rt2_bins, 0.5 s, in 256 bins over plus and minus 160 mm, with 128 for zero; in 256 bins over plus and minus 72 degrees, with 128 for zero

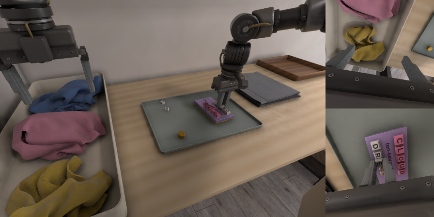R 397 -540 53, 0 0 -100, 39 92 0, 17. L 550 -35 252, 0 0 -100, -36 -93 0, 110. Camera 192 21 423, 56 -58 -59, -71 -70 1

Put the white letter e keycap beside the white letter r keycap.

0 128 128 124 128 128 128 255 128 128 128 128 128 128 0
